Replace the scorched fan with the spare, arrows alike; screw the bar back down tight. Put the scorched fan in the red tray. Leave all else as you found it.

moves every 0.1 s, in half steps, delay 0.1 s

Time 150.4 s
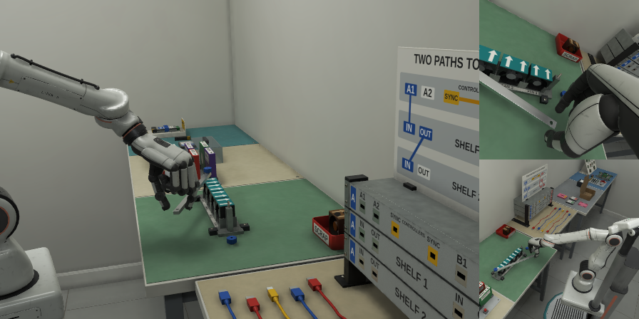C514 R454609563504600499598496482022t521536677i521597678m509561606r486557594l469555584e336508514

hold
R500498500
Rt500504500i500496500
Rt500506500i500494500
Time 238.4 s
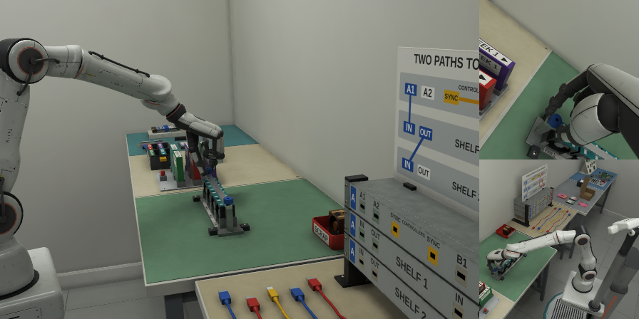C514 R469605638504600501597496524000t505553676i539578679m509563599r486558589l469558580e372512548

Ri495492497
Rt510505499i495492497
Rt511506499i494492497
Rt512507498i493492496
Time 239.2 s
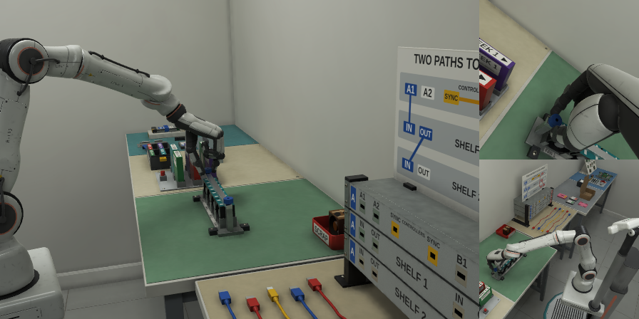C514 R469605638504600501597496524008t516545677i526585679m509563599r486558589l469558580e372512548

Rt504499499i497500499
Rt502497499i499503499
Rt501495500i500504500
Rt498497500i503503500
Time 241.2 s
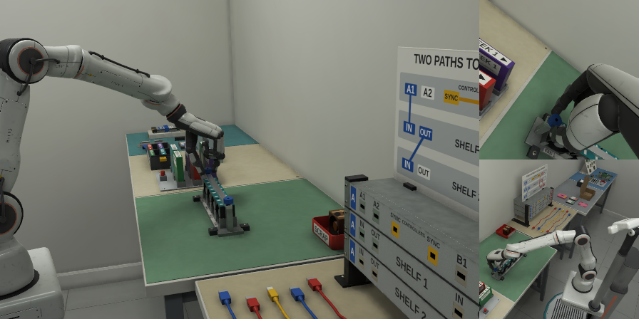C514 R469605638504600501597496524008t517545676i525586679m509563599r486558589l469558580e372512548

Rt503498500i498501500
Rt501495500i499504500
Rt500495500i501504500
Rt494498500i506502500
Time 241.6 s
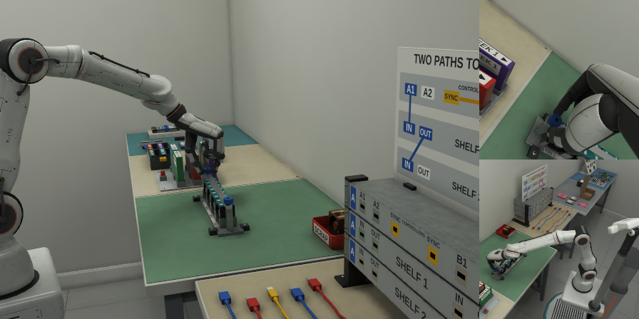C514 R469605638504600501597496524013t520542676i522589679m509563599r486558589l469558580e372512548

Rt487503500i512498500
Rt484507500i515493500
Rt488509500i511491500
Rt497509500i504491499
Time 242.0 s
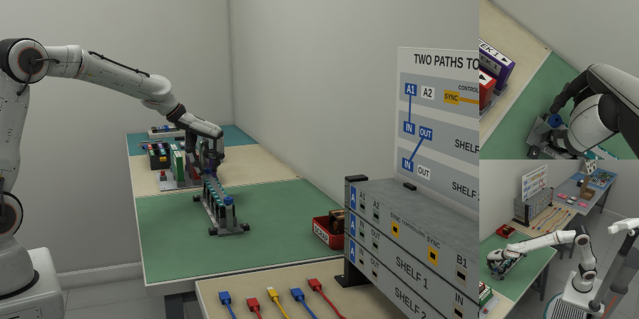C514 R469605638504600501597496524008t505545676i538585679m509563599r486558589l469558580e372512548

Rt506511499i497490497
Rt510512499i494488497
Rt510507500i494491498
Rt510506499
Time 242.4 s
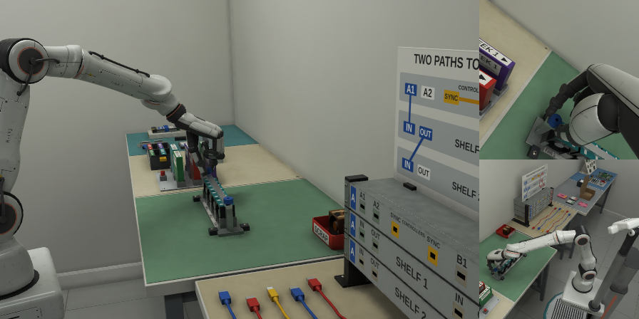C514 R469605638504600501597496524000t506552676i538579679m509563599r486558589l469558580e372512548

Rt510506498i494492496
Rt512506498i494492496
Rt513506498i493492496
Rt514507498i493491496
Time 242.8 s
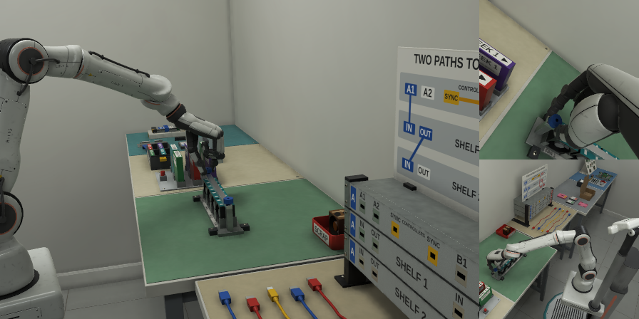C514 R469605638504600501597496525002t508550676i533582679m509563599r486558589l469558580e372512548

Rt514508498i493490496
Rt515509497i495489496
Rt514510497i497488496
Rt509497501i497501500
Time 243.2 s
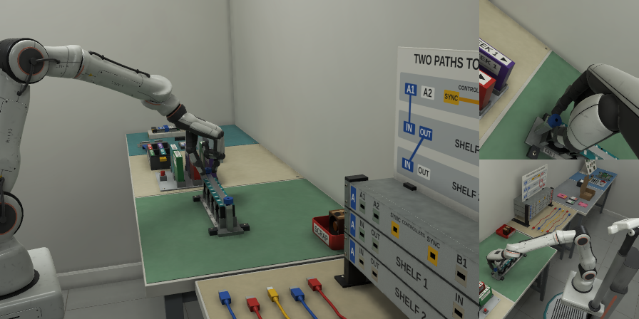C514 R469605638504600501597496525007t513546676i524585679m509563599r486558589l469558580e372512548

Rt507495501i498504500
Rt505494500i499505499
Rt497497500i504502500
Rt489500500i510499500
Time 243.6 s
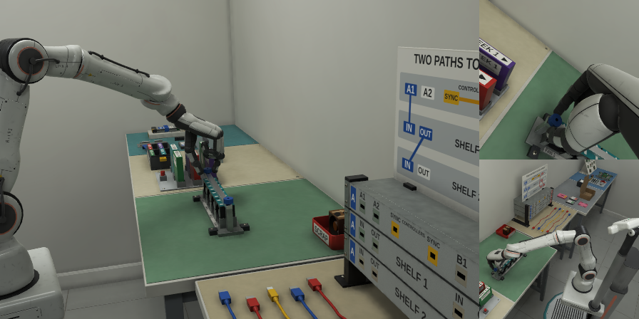C514 R469605638504600501597496525015t520540676i522589678m509563599r486558589l469558580e372512548

Rt485506500i515495500
Rt486509500i514492500
Rt493509500i507492500
Rt502510499i499490498
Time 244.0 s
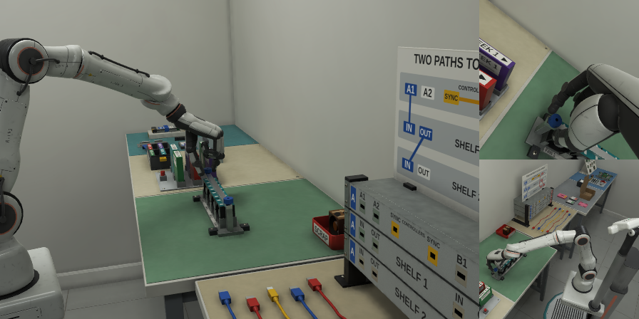C514 R469605638504600501597496524006t503547677i540583679m509563599r486558589l469558580e372512548

Rt509512499i494488497
Rt509511498i493488496
Rt510506499i494491497
Rt511506499i495492497
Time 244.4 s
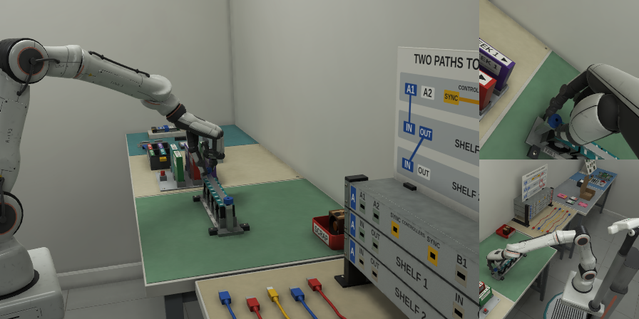C514 R469605638504600501597496524000t505552676i537579679m509563599r486558589l469558580e372512548

Ri494492497
Rt513506498i494492496
Rt514506498i493492496
Rt515507498i493491496
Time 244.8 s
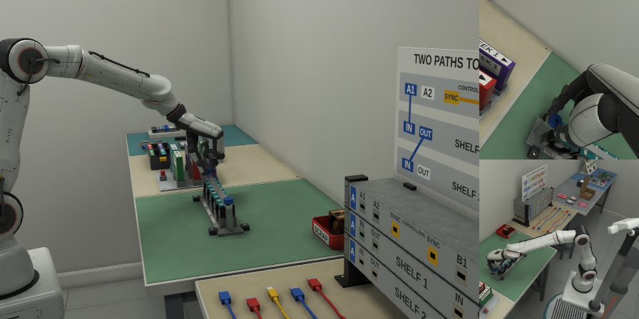C514 R469605638504600501597496525002t508550676i533582679m509563599r486558589l469558580e372512548

Rt515508497i493490496
Rt515509497i495489496
hold
Rt507495501i498503500
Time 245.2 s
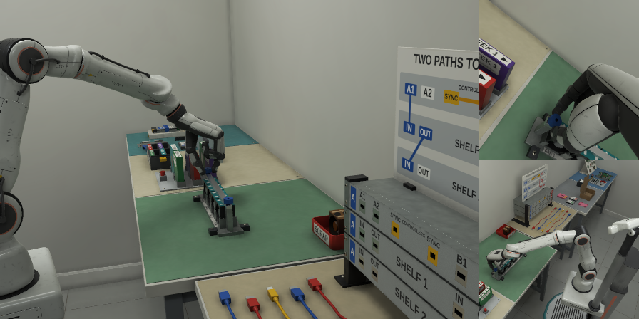C514 R469605637504600501597496525007t515546675i523585679m509563599r486558589l469558580e372512548

Rt506493501i499505500
Rt503494501i501505500
Rt493498500i507501500
Rt486504500i513497500
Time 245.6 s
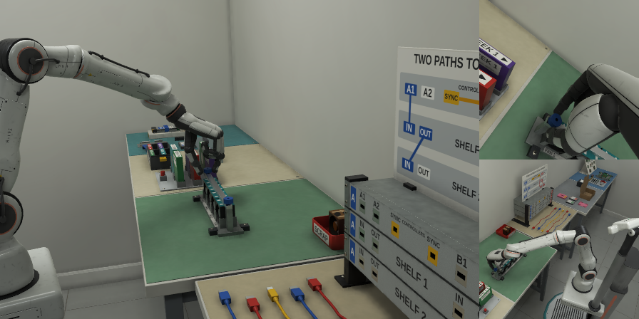C514 R469605638504600501597496524015t519540676i523590679m509563599r486558589l469558580e372512548

Rt484508500i515492500
Rt490509500i510491500
Rt499510500i502491499
Rt507511499i496489497
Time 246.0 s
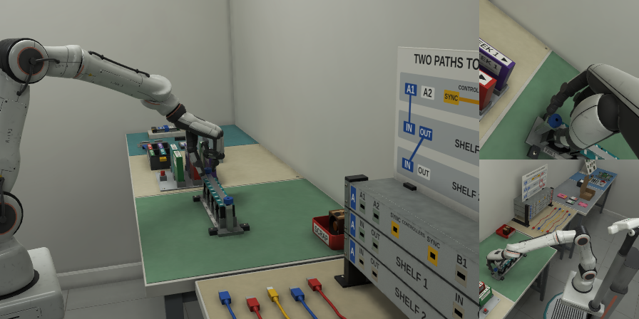C514 R469605638504600501597496524003t503548677i540581679m509563599r486558589l469558580e372512548

Rt510512498i494488496
Rt510506499i494491497
Rt510505499i494492497
Rt511505499i494492497
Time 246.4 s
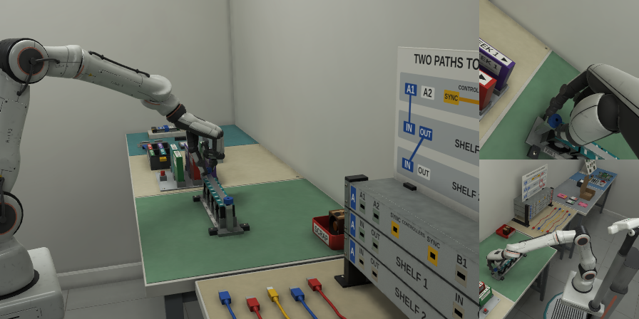C514 R469605638504600501597496524000t506552676i537579679m509563599r486558589l469558580e372512548

Rt512506498i494492496
Rt514506498i493492496
Rt515507498i493491496
Rt515508498i494490496
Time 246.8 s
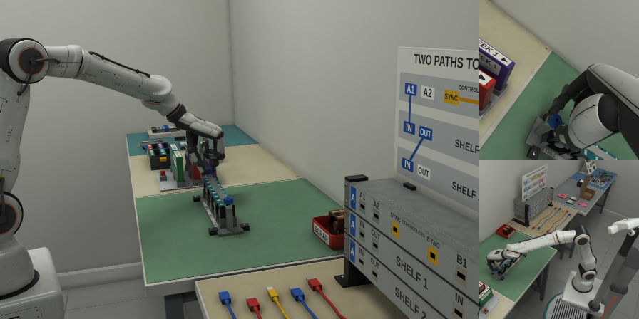C514 R469605638504600501597496525004t509548676i531583679m509563599r486558589l469558580e372512548

Rt514509497i495489496
Rt514510497
Rt508497501i497501500
Rt506494501i498505500
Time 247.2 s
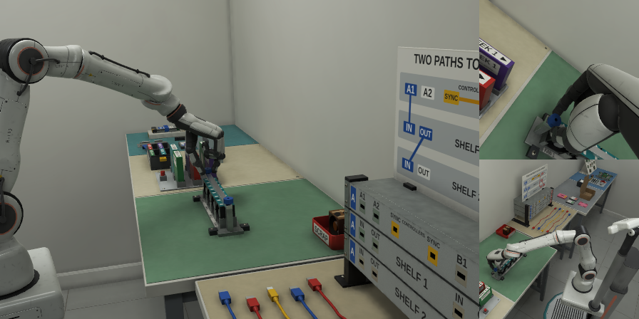C514 R469605637504600501597496525007t515546675i523585679m509563599r486558589l469558580e372512548

Rt505494501i499505500
Rt497497500i505502500
Rt489501500i512498500
Rt484506500i515494500
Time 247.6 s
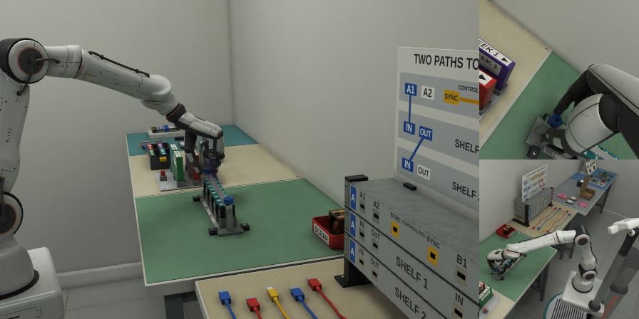C514 R469605638504600501597496524015t518540677i526590679m509563599r486558589l469558580e372512548

Rt486509500i513492500
Rt494509499i505492499
Rt504511499i498490498
Rt509512499i493488497
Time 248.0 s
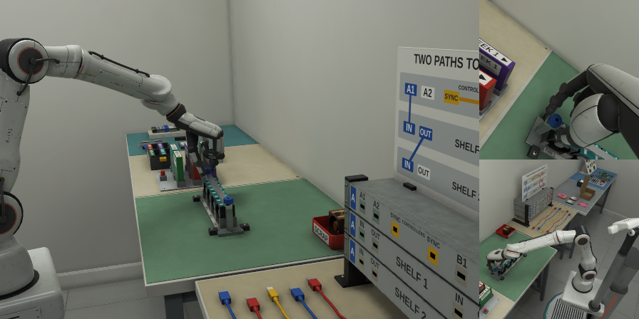C514 R469605638504600501597496524000t503550676i540580678m509563599r486558589l469558580e372512548

Rt511507500
Ri495492497
Rt511506499i495492497
Rt512506498i494492496
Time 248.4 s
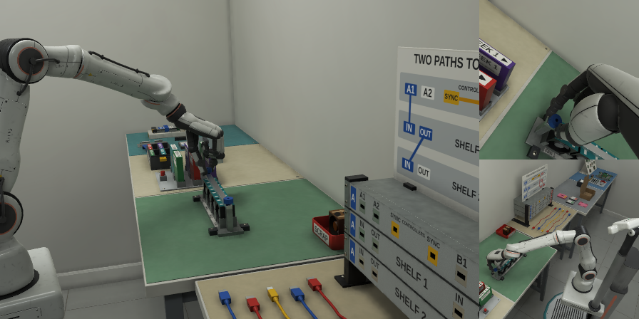C514 R469605638504600501597496525000t506552676i536580679m509563599r486558589l469558580e372512548

Rt513506498i493492496
Rt515506498i493491496
Rt515507498i493491496
Rt516508498i494490496
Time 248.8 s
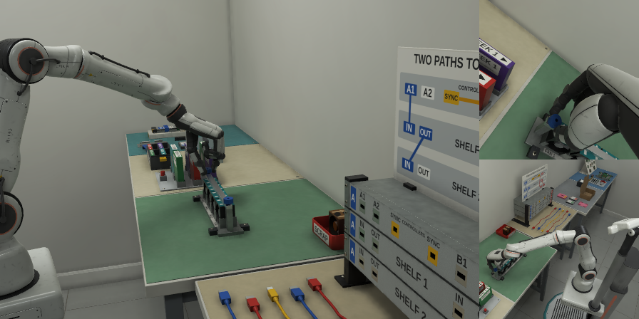C514 R469605638504600501597496525005t511548676i528584679m509563599r486558589l469558580e372512548

Rt514510497i495489496
Rt510510497
Rt508504499i500494498
Rt507496501i500502500
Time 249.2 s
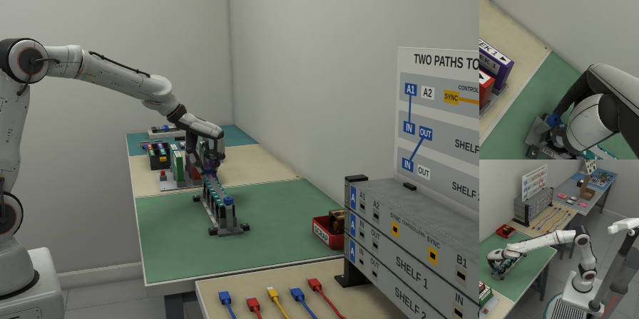C514 R469605638504600501597496525007t514547675i522585679m509563599r486558589l469558580e372512548

Rt507493501i500505500
hold
hold
hold
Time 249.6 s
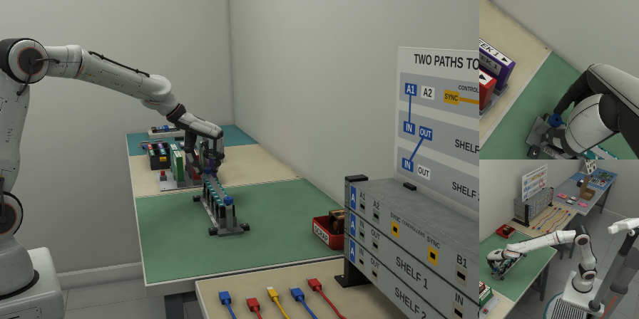C514 R469605638504600501597496524016t521540676i522590679m509563599r486558589l469558580e372512548

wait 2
Rt500501500i499501500m500500503r500500503l501498503
Ri499502499m499498506r500498505l501498504
Ri499497499m499499505r500499504l501498504
Rt500505500i500495500
Ri500496500m500500501l500500501
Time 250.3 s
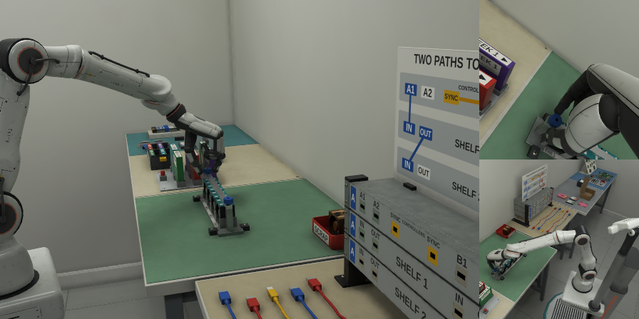C514 R469605638504600501597496524013t521541676i522589678m509562605r486557593l470555584e372512548

Rt500504500i500495500
Rt500501499i500497499
Rt501505498i501493498m500500498r500500498l500500498
Rt501509498i502490497m500499495r500500496l501501496
Rt501511498i502489497r500500496
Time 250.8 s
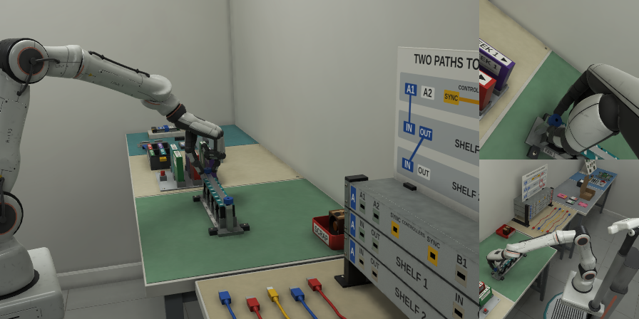C514 R469605638504600501597496524009t521544676i522586678m509562603r486557591l470556582e372512548

Rm500500495r500500496l501501496
Rm500500495r500500496l501501497
Rr500500496l501501497
Rm500500496r499501496l500501497
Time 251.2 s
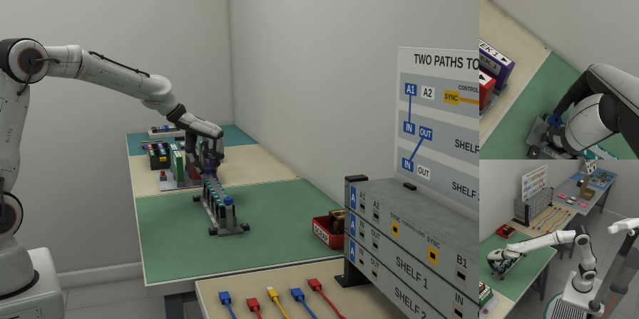C514 R469605638504600501597496524008t521545676i522586678m509561597r486557586l470557578e372512548

Rm500500496r499501496l500501497
hold
Rm500500496r500501497l500501497
hold
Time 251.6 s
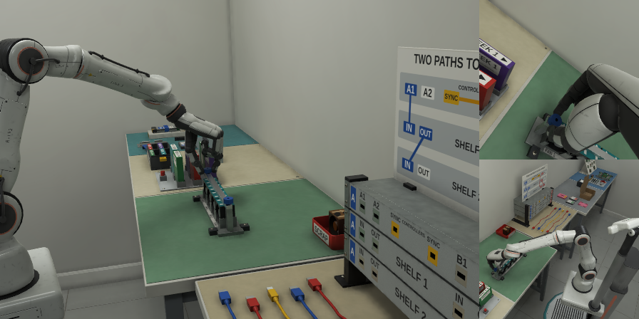C514 R469605638504600501597496524008t521545676i522586678m509562593r486558582l469559574e372512548

Rm500501497r500502498l500501498
hold
Rm500502498r499502498
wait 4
Rt501509498i501491498m500500501r500500501l500500501
Rt500498500i500502500m500500503r500499502l500499502
Rt499495500i501505500m500499504r500499503l501499503
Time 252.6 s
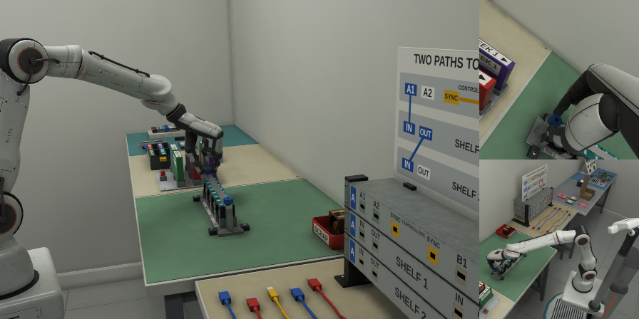C514 R469605638504600501597496524009t521545676i522587678m509564589r485560580l468560573e372512548

Rt494496500i506503500m500499504r500499503l501499503
Rt488501500i512499500m500500503r500500503
Rt484507500i515493500m500500503l501500502
Rt487509500i512492500r500500502
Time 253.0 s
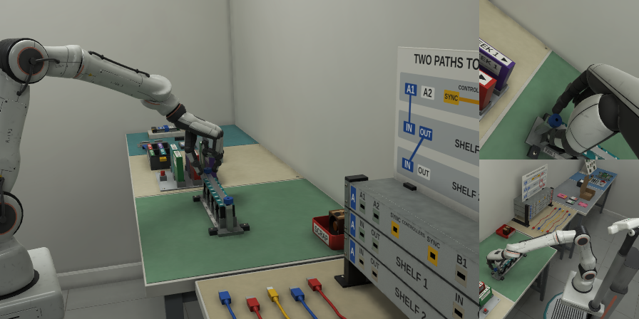C514 R469605638504600501597496524013t512542677i533589678m509563594r486559584l469558576e372512548

Rt496509500i504491499m500500502l501500502
Rt505511499i497490498r500499502
Rt509512499i493488497m500500501
Rt510507500i494491498m500500501
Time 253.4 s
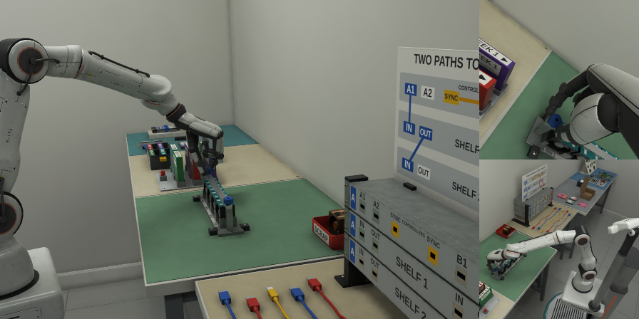C514 R469605638504600501597496524000t505552677i539579678m509563597r486559587l469558578e372512548

Rt511506499i495492497l500500501
Rt512506499i495492497
Rt513506498i494493496m500500501
Rt514507498i493492496r500500501
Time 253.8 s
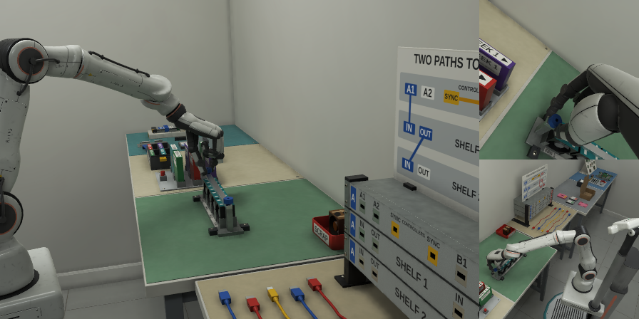C514 R469605638504600501597496525000t507551676i536580679m509563597r486558587l469558579e372512548

Rt515507498i492492496
Rt516508497i493491496
Rt516509497i494490496
Rt514511497
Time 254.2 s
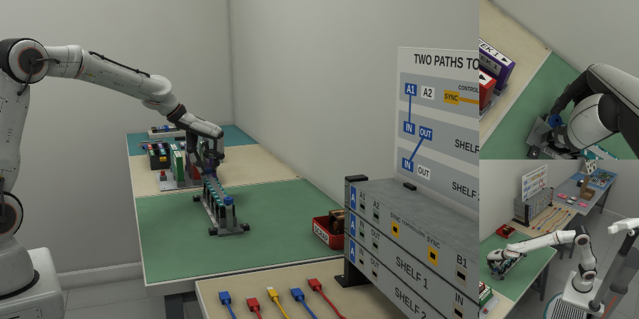C514 R469605638504600501597496525006t512547676i526585679m509563598r486558588l469558579e372512548

Rt510498501i497501500
Rt508495501i498504500
Rt508494500i499505500
Rt499497500i502503500
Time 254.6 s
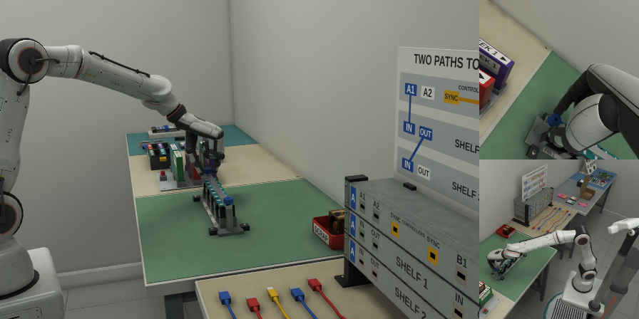C514 R469605638504600501597496525012t522543677i522588678m509563598r486558588l469558579e372512548

Rt490500500i509500500
Rt483505500i515495500
Rt483509500i515492500
Rt491509499i508492499
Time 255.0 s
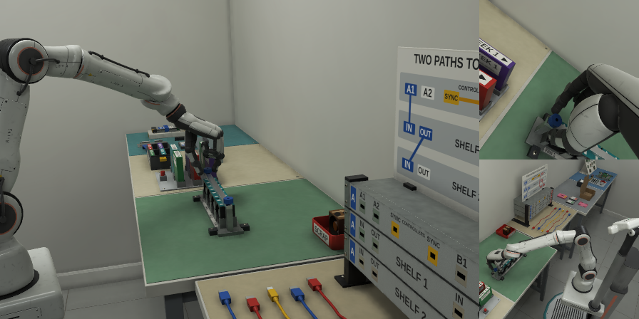C514 R469605638504600501597496524010t509544677i535587679m509563598r486558588l469558579e372512548

Rt501510499i500491498
Rt508511499i494488497
Rt510511499i494488497
Rt510507500i495492498
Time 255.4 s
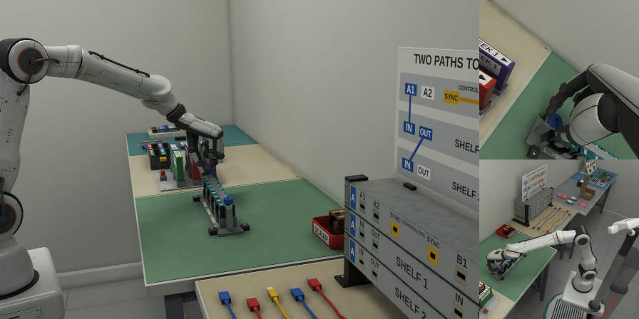C514 R469605638504600501597496524000t505553676i538579678m509563598r486558588l469558579e372512548

Rt511506499i495492497
Rt512506498i494493496
Rt514506498i493493496
Rt515506498i492492496
